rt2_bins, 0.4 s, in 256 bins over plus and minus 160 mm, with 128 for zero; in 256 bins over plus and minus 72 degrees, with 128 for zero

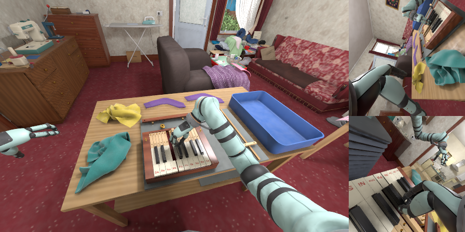R 471 -113 87, 0 9 -100, -17 98 9, 6, tips 14 31 104, 19 50 106, 4 48 106. L 467 327 214, 49 10 -87, -58 78 -24, 81, tips 13 10 103, 18 -89 104, 3 -90 105. Base. Head -12 33. Camera 173 -17 547, 70 -17 -69, -20 -98 4

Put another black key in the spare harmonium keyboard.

0 128 128 125 128 128 128 255 128 128 128 128 128 128 128 128 128 128 128 128 128 128 128 0 128 128 128 128 128 128 128 128 128 128 128 128 128 128
